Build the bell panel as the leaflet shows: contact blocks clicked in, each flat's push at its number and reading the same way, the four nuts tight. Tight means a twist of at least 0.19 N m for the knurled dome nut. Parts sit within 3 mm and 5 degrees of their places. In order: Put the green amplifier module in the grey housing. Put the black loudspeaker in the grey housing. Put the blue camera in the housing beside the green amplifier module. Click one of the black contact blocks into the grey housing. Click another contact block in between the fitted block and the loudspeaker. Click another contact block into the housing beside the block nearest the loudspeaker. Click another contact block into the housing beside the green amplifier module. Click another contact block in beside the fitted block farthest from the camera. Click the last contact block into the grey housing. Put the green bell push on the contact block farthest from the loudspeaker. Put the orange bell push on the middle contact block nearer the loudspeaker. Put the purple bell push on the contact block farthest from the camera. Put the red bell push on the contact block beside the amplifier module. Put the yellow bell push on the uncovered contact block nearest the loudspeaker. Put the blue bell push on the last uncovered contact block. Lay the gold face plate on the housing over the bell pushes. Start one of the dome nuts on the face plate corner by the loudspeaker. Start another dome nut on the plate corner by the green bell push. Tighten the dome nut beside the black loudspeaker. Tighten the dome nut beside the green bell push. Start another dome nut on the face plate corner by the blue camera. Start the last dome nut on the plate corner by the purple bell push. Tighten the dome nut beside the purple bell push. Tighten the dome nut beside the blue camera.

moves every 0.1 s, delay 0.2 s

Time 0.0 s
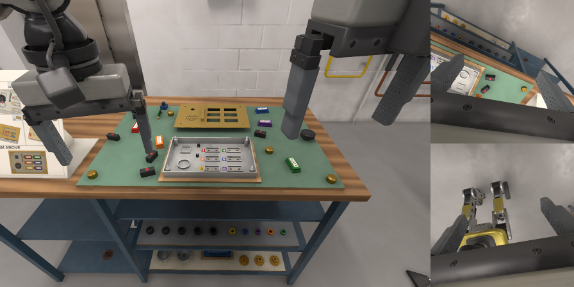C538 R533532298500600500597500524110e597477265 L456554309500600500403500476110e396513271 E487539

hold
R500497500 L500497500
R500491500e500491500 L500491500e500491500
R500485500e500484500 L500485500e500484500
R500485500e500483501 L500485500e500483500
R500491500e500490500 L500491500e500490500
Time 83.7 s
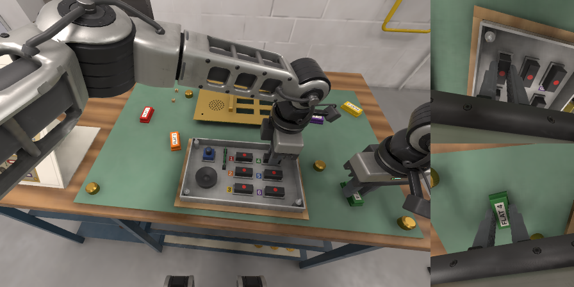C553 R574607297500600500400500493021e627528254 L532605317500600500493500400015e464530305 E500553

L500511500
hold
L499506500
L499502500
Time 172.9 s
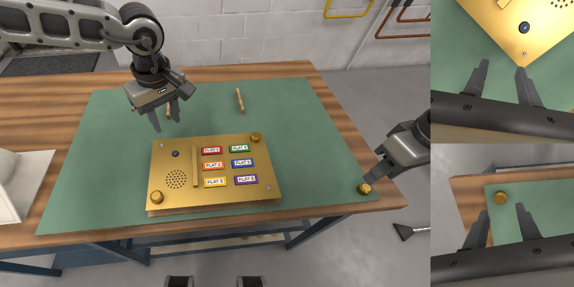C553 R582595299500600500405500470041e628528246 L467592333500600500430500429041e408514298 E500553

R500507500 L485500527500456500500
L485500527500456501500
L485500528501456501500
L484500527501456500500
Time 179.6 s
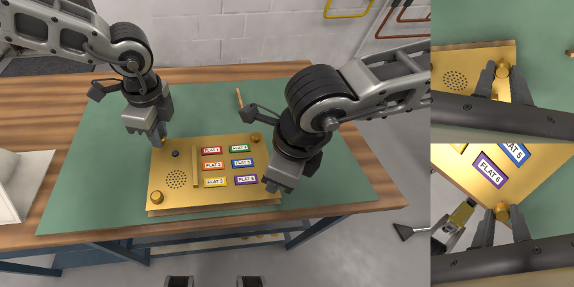C553 R527595296500600500544500590024e596519296 L465595322500600500519500598024e410503295 E500553

hold
R500501500 L499501500
R499503500 L499503500
R499505500 L499505500
R499506501 L500505500e497507501
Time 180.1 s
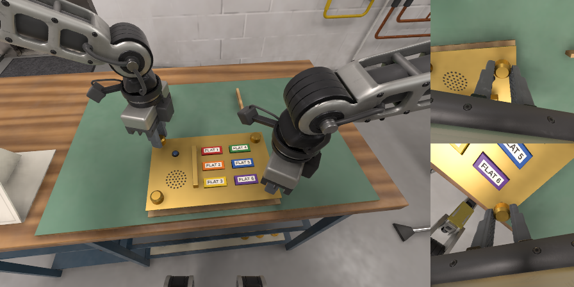C553 R527595296500600500544500590024e596520296 L465595322500600500519500598024e410503295 E500553

R500506501 L500505500e495509501
R500506500 L500506500e497510502
R500505500 L500506500
R500505500 L500505500
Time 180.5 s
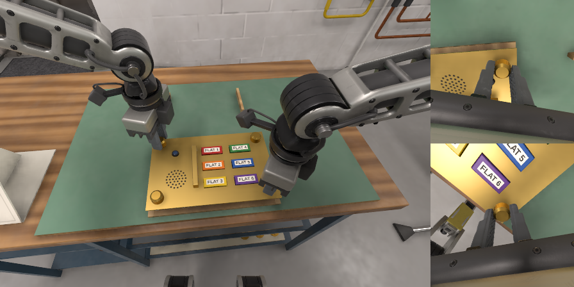C553 R526598296500600500544500590024e596521297 L464597322500600500519500598024e409505295 E500553

hold
hold
hold
R500500500
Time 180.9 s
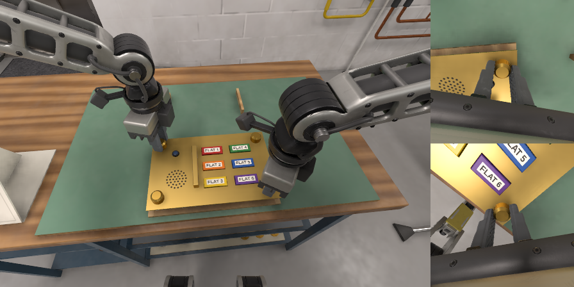C553 R526599296500600500544500590024e595522297 L464599322500600500519500598024e408507296 E500553

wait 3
R500501500500523500507 L501501500500523500507
R500502500500547500500 L500501500500546500500
R500502500499557500500 L500501500500557499500
R500502500499558500500e500505500 L500501500500558499500
R500502500500558500500 L501501500500558500500
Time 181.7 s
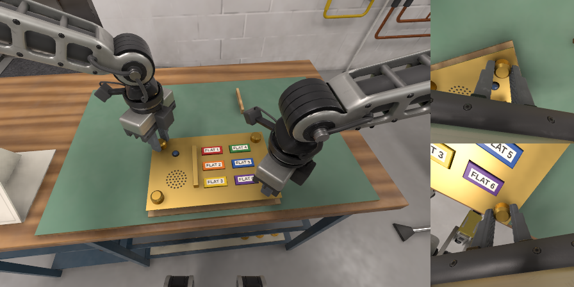C553 R526599296500600501570500571024e595523297 L464599322499600500549500587024e408508296 E500553

R500502500500558500500 L501501500500558500500
R500502500500558500500 L501501500500557500500e499503500
R500502500500558500500 L501501500500557500500
R500502500500558501500e502505499 L501501500500558500500
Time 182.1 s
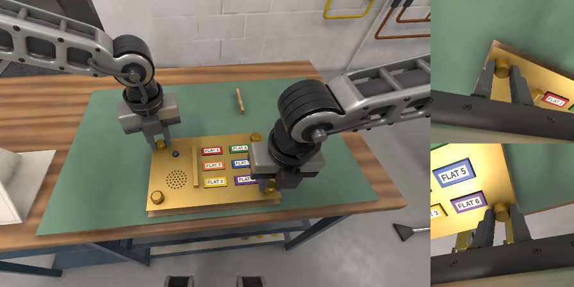C553 R526599296500600500600500495024e596526297 L464599322500600500598500521024e406511296 E500553

R501502500500559501500 L501501500499558500500
R501502500500559500500 L501501500499558500500
R501502500500558500500 L501501500500558499500e498503499
R501502500500558500500e501505499 L501501500500558499500
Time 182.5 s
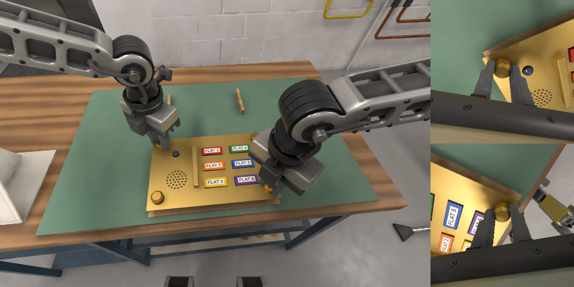C553 R526600296500600500562500422024e597528297 L464599322499600500581500441024e406513296 E500553

R501502500500558500500 L501501500500557500500
R501502500499558500500 L501501500500557500500
R501502500499558500500e502505499 L501501500500558500500
R501502500499558500500 L501501500499558500500
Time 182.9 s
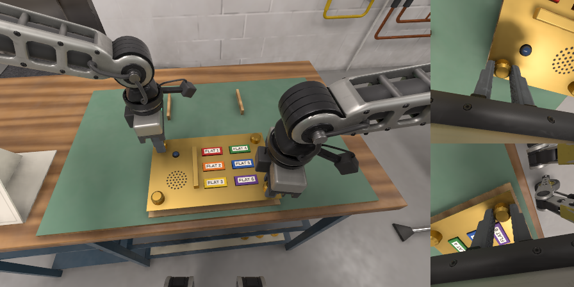C553 R526600296500600501482501402024e597531296 L464600322500600500509500400024e405514296 E500553

R501502500500558499500 L501501500499558500500
R501502500500558499500 L501501500500557500500e500501500
R501501500500558500500 L501501500500557500500
R501501499500558500500e502507498 L501501500500558500500
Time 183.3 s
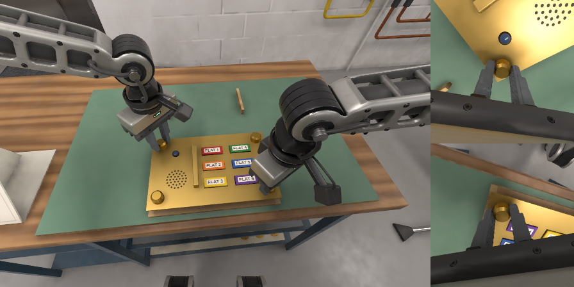C553 R526599296500600500415500448024e598533296 L464599322500600500431500427024e404515295 E500553

R500501499500558500500 L501501500499558500500
R500501499499558500500e501505499 L501501500499558500500
R500501500499558500500 L501501500500558500500
R500501500500558500500 L501501500500557499500e498501499
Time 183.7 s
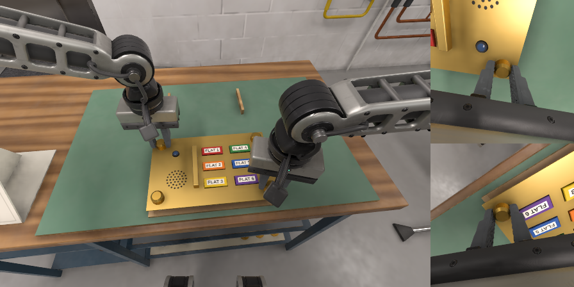C553 R526599296500600501405500530024e598536295 L464599322500600500400500503024e404516295 E500553

R500502500500554500510 L501501500500553500510
R500502500500534500507 L501501500500534500507
R500501500 L500501500500513500500
L499500500500502500500
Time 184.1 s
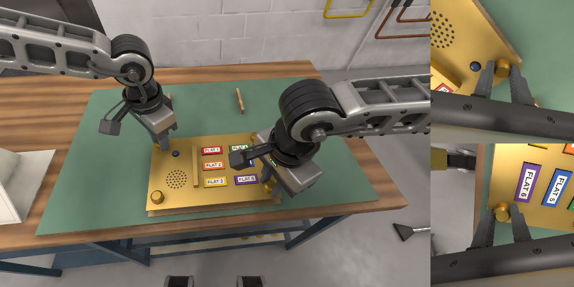C553 R526599296500600500458500591029e598539294 L464599322500600500434500575032e404516295 E500553

hold
hold
hold
R500500500500476500500 L500500500500475500500
R500500500500451500500e500492501 L500500500500451500500e502497500
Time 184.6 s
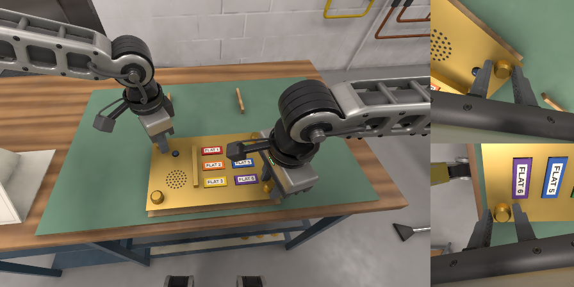C553 R526600296500600500468500595031e598539294 L464599322500600500443500582031e403517295 E500553

R500500500500440500500 L500500500500440500500
R500500500500440500500 L501499501500440500500
R500500500500440500500e500492501 L500500500500439500500e501497500
R500500500500440500500 L500500500500439500500
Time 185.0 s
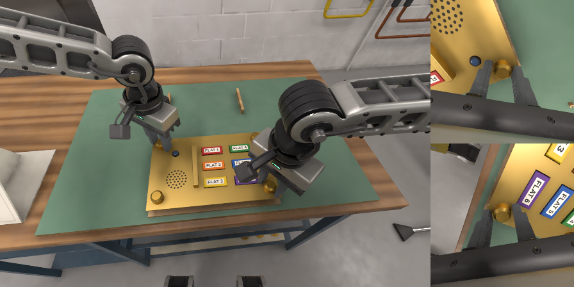C553 R526600296500600500422500562031e598537295 L464599322500600500408500539031e404516295 E500553

R500500500500439500500 L500500499500440500500
R500500500500439500500 L500500500500440500500e501497500
R500500500500440500500 L500500500500439500500
R500500500500440500500e498490502 L500500500501439500500
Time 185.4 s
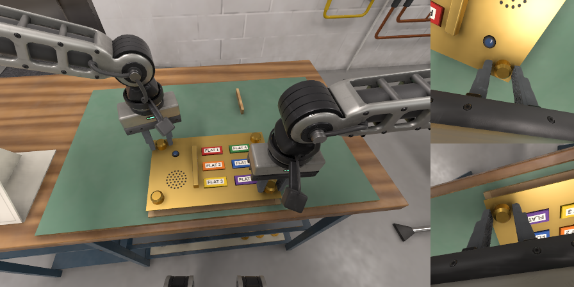C553 R526600296500600500402500479031e598535295 L464599322500600500412500453031e404515295 E500553

R500500500500440500500 L500500500501439500500
R500499500500440500500 L500500500500440500500e502495500
R500500500500440500500 L500500500500440500500
R500500500500439500500 L500500500500439500500
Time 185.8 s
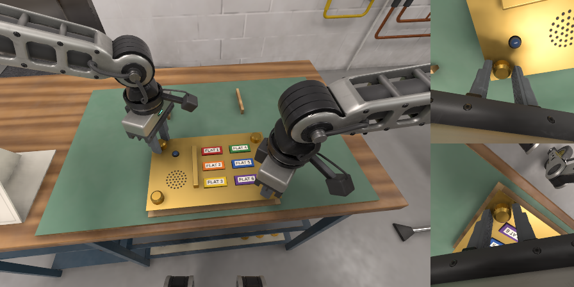C553 R526600296500600500455500411031e597531296 L464599322500600500481500402031e405514295 E500553

R500500500500439500500 L500500500500439500500
R500499500500440500500e499492501 L500500500500439500500e502495500
R500500500500440500500 L500499500501440500500
R500500500500439500500 L500499500501440500500
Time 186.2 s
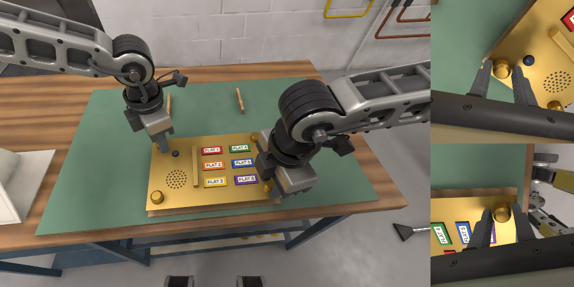C553 R526599296500600500541500409031e597529296 L464599322500600500565500424031e405513296 E500553

R500500500500439500500e498493501 L500500500500439500500
R500500500500440500500 L500500500500439500500
R500500500500440500500 L500500500500439500500e505494501
R500500500500440500500 L500500500500440500500
